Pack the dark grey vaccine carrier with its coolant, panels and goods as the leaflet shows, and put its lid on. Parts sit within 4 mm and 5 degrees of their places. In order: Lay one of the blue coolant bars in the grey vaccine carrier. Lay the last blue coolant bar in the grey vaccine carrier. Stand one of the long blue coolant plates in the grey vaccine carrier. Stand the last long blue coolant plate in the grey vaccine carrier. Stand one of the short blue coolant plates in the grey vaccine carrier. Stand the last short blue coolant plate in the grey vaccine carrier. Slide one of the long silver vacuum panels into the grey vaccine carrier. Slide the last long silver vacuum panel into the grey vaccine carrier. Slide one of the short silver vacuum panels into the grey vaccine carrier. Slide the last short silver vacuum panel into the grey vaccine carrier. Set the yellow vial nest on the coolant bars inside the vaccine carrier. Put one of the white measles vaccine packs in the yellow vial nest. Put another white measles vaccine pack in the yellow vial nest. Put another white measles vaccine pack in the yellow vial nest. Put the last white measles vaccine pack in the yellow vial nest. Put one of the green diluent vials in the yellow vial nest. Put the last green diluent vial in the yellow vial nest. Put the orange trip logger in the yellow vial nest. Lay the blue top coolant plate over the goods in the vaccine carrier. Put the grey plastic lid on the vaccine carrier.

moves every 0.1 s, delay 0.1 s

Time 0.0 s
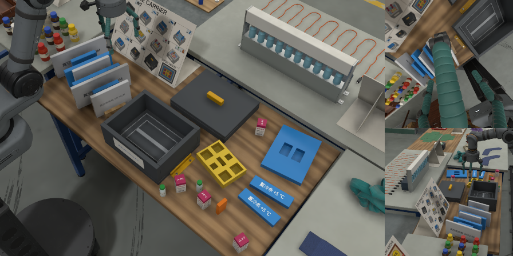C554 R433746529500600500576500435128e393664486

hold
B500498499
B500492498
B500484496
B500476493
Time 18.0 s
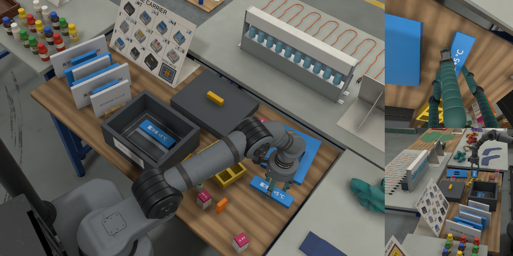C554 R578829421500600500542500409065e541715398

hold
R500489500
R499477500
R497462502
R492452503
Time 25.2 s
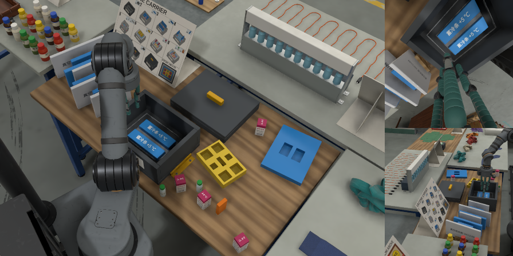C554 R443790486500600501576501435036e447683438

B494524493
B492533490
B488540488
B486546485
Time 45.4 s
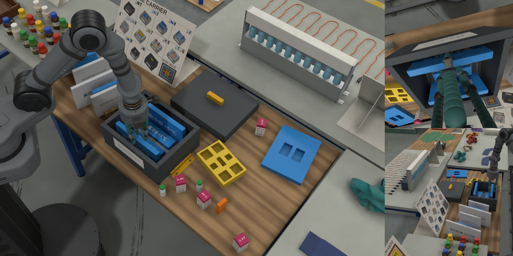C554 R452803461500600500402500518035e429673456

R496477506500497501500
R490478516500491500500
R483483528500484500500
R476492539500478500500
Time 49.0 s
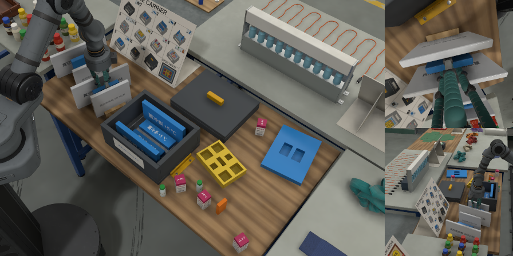C554 R412809527500600501457501410031e398682503

R500500500500500500492
hold
hold
R500490500
R500480500
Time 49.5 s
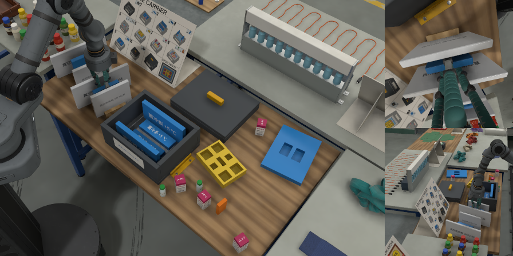C554 R412808527500600501457501410031e398681503

R500471500
R500466499
R500458500
R500451500
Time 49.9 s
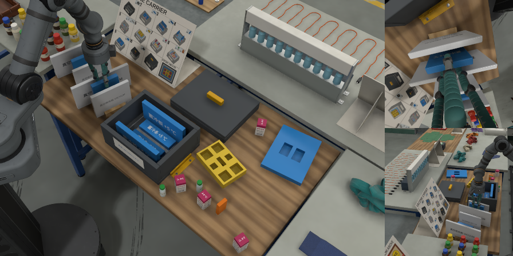C554 R412795527500600501457501410031e394672495

R501447500
R503448497
R512458486500498500500
R522472474500495500500
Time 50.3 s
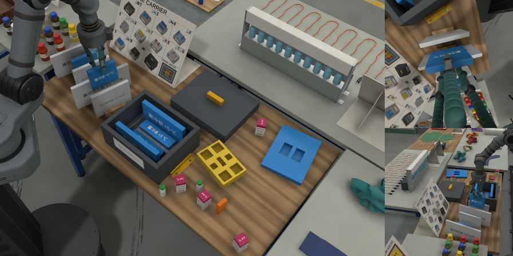C554 R412773526500600501457501410031e389663483

R531490464500493501500
R534503460499492501500
R535508459499491500500
R535508460499491499500
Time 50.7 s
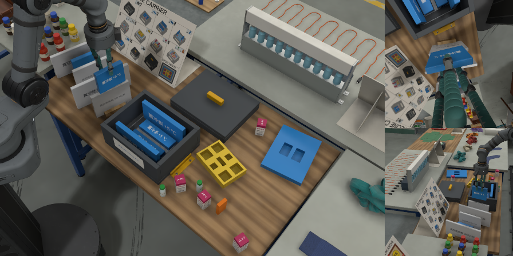C554 R426770511500600501467501405031e397661473

R533507460500492499500
R531507463500493500500
R525505470499494500500
R518504479499496500500
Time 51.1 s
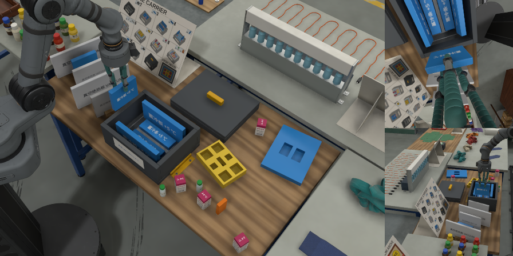C554 R439774494500600501479501402031e406661465

R508502490
R502500497500499499500
hold
hold
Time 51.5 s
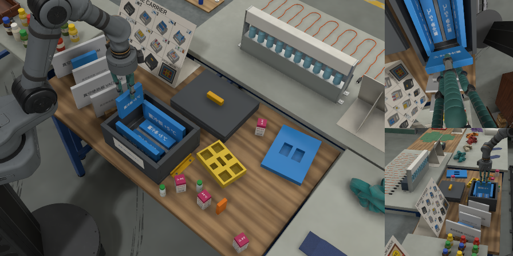C554 R443775490501600501482501402031e408661463

R499505500
R499510500
R499511501
R500510501
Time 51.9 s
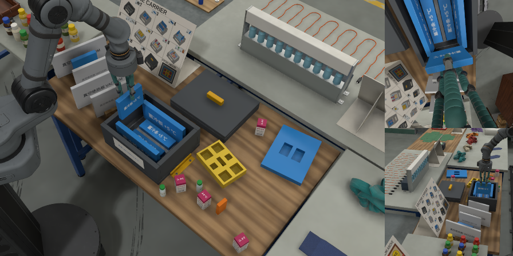C554 R442778490500600501482501402031e409662465

R500512500
R500516500
R499521500
R499526500
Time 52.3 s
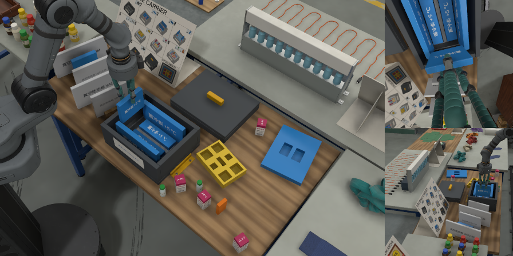C554 R442784491501600501482501402031e413665468

R500528500
R500529499
R500528499
R500525500500500500500
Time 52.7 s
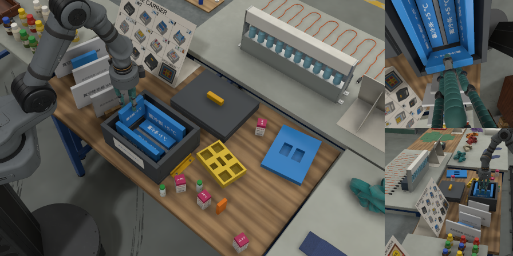C554 R442797490500600500482501402031e421672474

R500518500
R500511500
R500507500
R499506500
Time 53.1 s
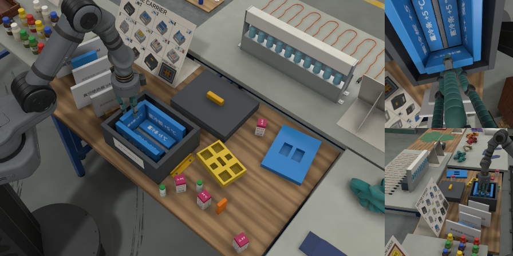C554 R442804491500600500482500402031e424676476

R500504500
hold
R500500500
hold
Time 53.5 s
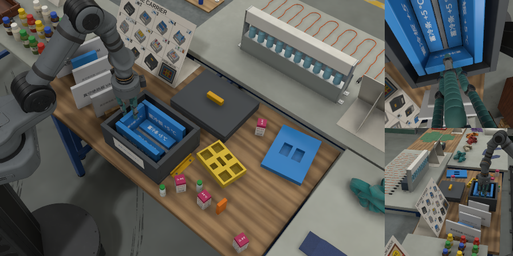C554 R442806491500600500482501402031e425677477

R500501500500500500510
R500501500500500500504
R500499500
R500492500
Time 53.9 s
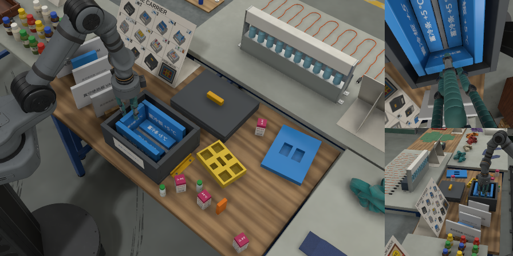C554 R442806491500600500482500402037e425677477

R499485500
R499479500
R498477502
R491477512500501500500
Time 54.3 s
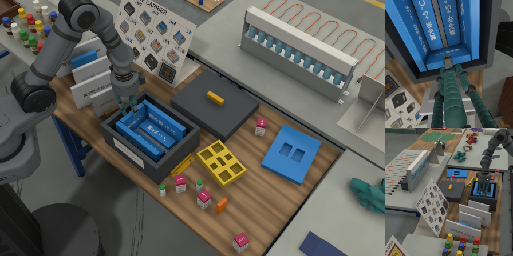C554 R442799491501600501482501402035e420672474

R482479524500502501500
R474487535500503501500
R470496541500504500500
R468500542499504500500
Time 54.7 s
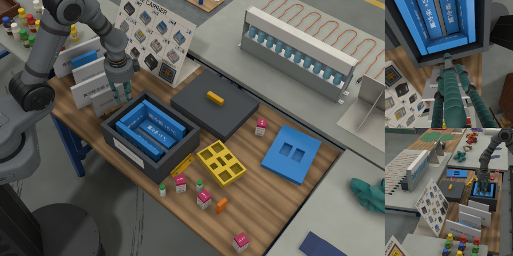C554 R434792502500600501478501402035e409669480

R468500542500504500500
R468500542500504500500
R468500542500504500500
R468500543501504500500
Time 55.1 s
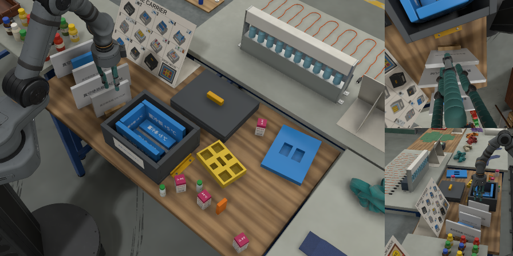C554 R420792520500600500472500404035e399672492

R468500542501504500500
R468500541501503500500
R469500542501503500500
R468500542500504500500
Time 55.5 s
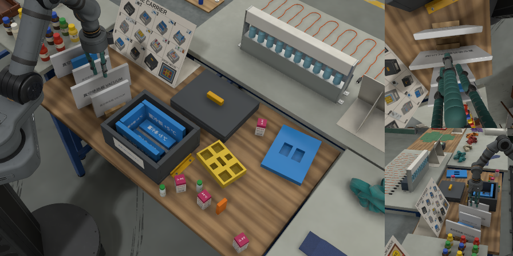C554 R406792538500600500467500406035e389676502

R468500542500504500500
R469500542501504500500
R469500542501504500500
R470500540501503500500
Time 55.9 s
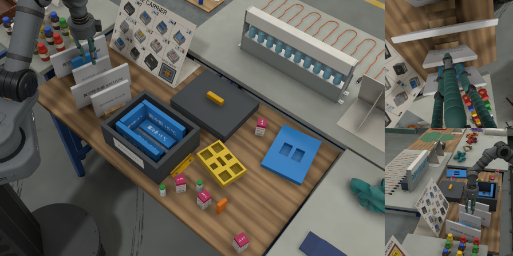C554 R393792556500600500461500408035e379684512

R472500537501503501500
R480500528501503500500
R487500519
R494500509
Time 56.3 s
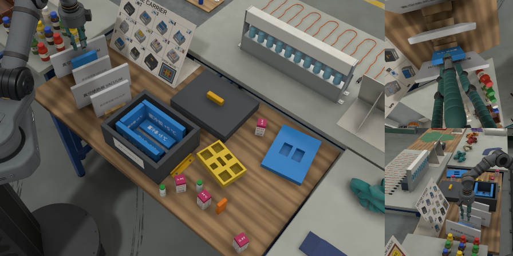C554 R382792570500600500457500410035e373692519

hold
hold
hold
R500500500
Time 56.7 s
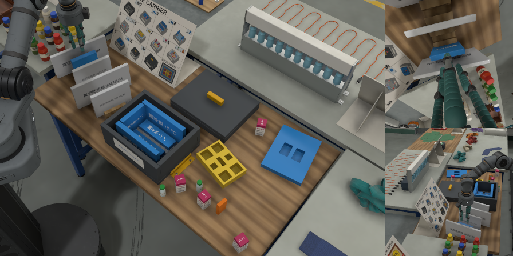C554 R381792571500600500457500410035e373692519

R500504500
R500512500
R500519500
R500524501
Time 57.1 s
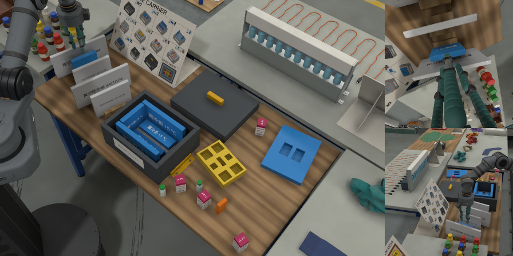C554 R381795571500600500457500410035e373694520

R500524501
R500521500
R500517500
R500515500
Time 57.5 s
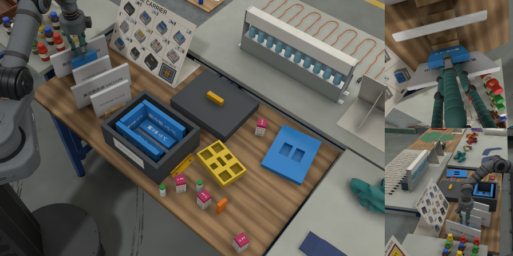C554 R381805572500600500457500410035e373700522

R500511500
hold
R500501500
hold
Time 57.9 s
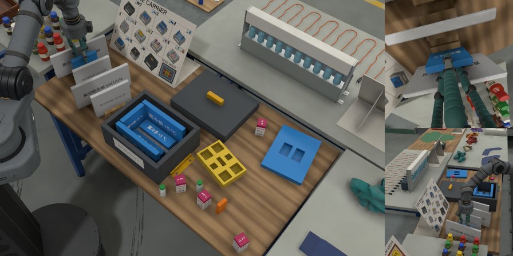C554 R381808571500600500457500410035e374701523

R500500500500500501490
hold
hold
hold
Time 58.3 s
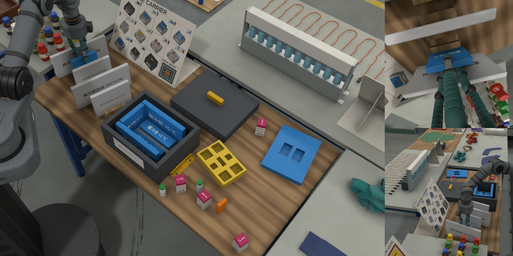C554 R381808571499600500457500410032e374701523

hold
R500500500500500499492
hold
hold
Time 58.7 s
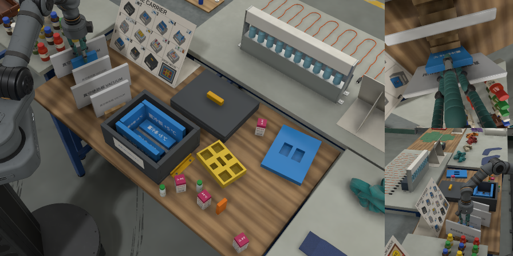C554 R381808571500600500457500410031e374701523

R500490500
R500480500
R500470500
R501464500
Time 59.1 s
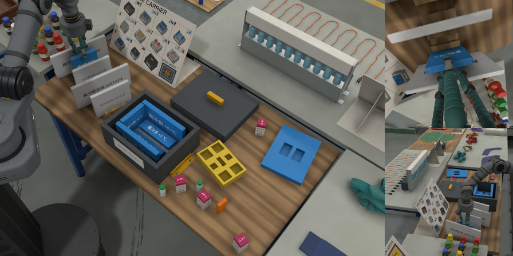C554 R381803571500600501457500410031e373697521

R501456499
R503449497
R508447491
R514451483
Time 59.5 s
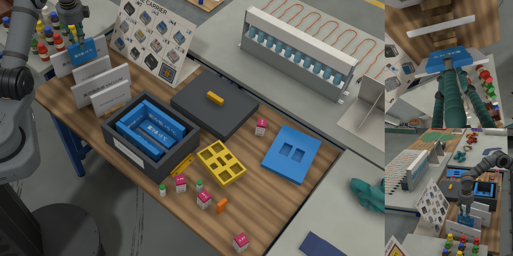C554 R382783571500600501457501410031e374686515

R523462473500499501500
R531473465499497501500
R535485460499497500500
R536495459499497500500
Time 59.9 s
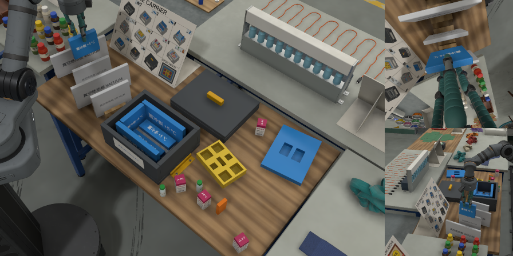C554 R393769559500600501460501408031e380673502

R537500458499497500500
R537502457499498500500
R537502457499498500500
R537502458499497500500
